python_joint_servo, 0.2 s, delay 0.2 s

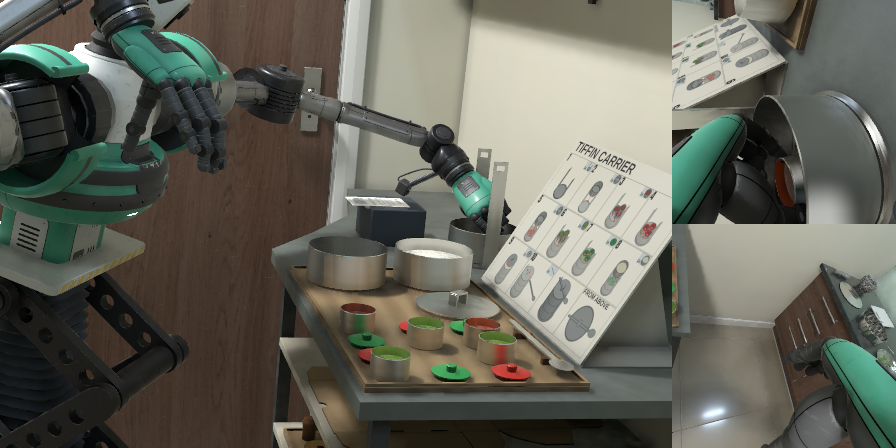R joints 118 100 -55 137 -81 102 -133, 327 -334 311, -1 0 -100, 98 -18 -1, 96, tips 15 -12 123, 21 106 124, 4 106 125, -13 107 122, -28 104 102. L joints 88 80 -92 59 145 -47 -127, 576 602 39, 58 28 -76, -41 91 3, 32, tips 16 -13 124, 15 -75 125, 6 -45 63, -10 -43 56, -22 -42 50. Torso joints 186. Base. Camera 838 -1458 535, -26 94 -23, 95 29 8
right.servo_j([2.060, 1.746, -0.969, 2.393, -1.414, 1.777, -2.327])
right.gripper.move(0.096)
right.move_thumb(0.015, -0.012, 0.123)
right.move_index(0.021, 0.106, 0.124)
right.move_middle(0.004, 0.106, 0.125)
right.move_ring(-0.013, 0.107, 0.122)
right.move_little(-0.028, 0.104, 0.102)
left.servo_j([1.531, 1.393, -1.598, 1.035, 2.531, -0.822, -2.220])
left.gripper.move(0.032)
left.move_thumb(0.016, -0.013, 0.124)
left.move_index(0.015, -0.075, 0.125)
left.move_middle(0.006, -0.045, 0.063)
left.move_ring(-0.010, -0.043, 0.056)
left.move_little(-0.022, -0.042, 0.050)
torso.move(0.186)
base.move(0.000, 0.000, 0.000)

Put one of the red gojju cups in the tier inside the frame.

left.servo_j([1.529, 1.395, -1.597, 1.040, 2.532, -0.819, -2.221])
left.gripper.move(0.038)
left.move_thumb(0.016, -0.009, 0.124)
left.move_index(0.015, -0.079, 0.126)
left.move_ring(-0.011, -0.043, 0.056)
